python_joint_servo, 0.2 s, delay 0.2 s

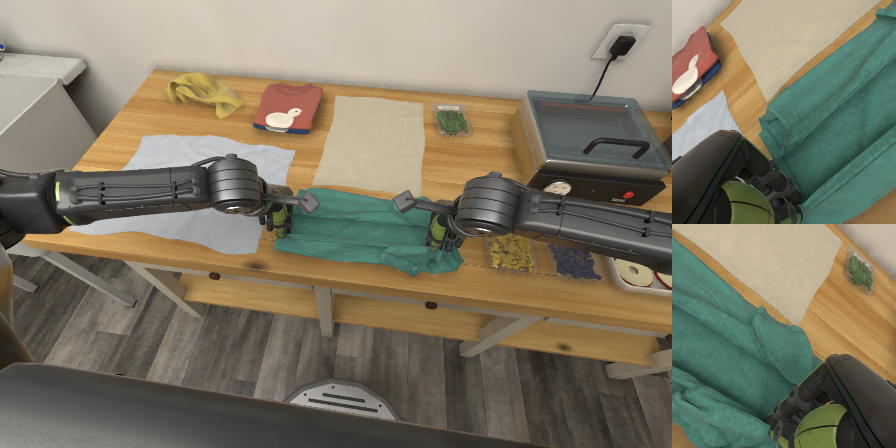R joints 72 44 -93 119 45 -79 83, 432 -135 894, -20 0 -98, 98 -4 -20, 0, tips 16 47 123, 22 53 126, 4 51 126, -13 46 121, -28 49 109. L joints 66 51 -88 120 43 -72 72, 432 167 884, -18 0 -98, -98 7 18, 0, tips 16 -40 125, 22 -53 126, 5 -50 126, -13 -47 122, -28 -49 110. Torso joints 471. Base. Head 8 56. Camera 106 10 1428, 55 8 -83, 14 -99 0
right.servo_j([1.257, 0.764, -1.626, 2.072, 0.788, -1.375, 1.447])
right.gripper.move(0.000)
right.move_thumb(0.016, 0.047, 0.123)
right.move_index(0.022, 0.053, 0.126)
right.move_middle(0.004, 0.051, 0.126)
right.move_ring(-0.013, 0.046, 0.121)
right.move_little(-0.028, 0.049, 0.109)
left.servo_j([1.149, 0.894, -1.541, 2.088, 0.743, -1.258, 1.249])
left.gripper.move(0.000)
left.move_thumb(0.016, -0.040, 0.125)
left.move_index(0.022, -0.053, 0.126)
left.move_middle(0.005, -0.050, 0.126)
left.move_ring(-0.013, -0.047, 0.122)
left.move_little(-0.028, -0.049, 0.110)
torso.move(0.471)
base.move(0.000, 0.000, 0.000)
head.move(0.141, 0.977)

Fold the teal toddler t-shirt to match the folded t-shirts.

right.servo_j([1.241, 0.741, -1.627, 1.997, 0.805, -1.347, 1.415])
right.move_thumb(0.021, 0.085, 0.098)
right.move_index(0.018, 0.025, 0.112)
right.move_middle(0.005, 0.037, 0.118)
left.servo_j([1.138, 0.871, -1.543, 2.032, 0.765, -1.236, 1.223])
left.move_thumb(0.021, -0.085, 0.097)
left.move_index(0.018, -0.026, 0.112)
left.move_middle(0.005, -0.036, 0.118)
head.move(0.139, 0.976)
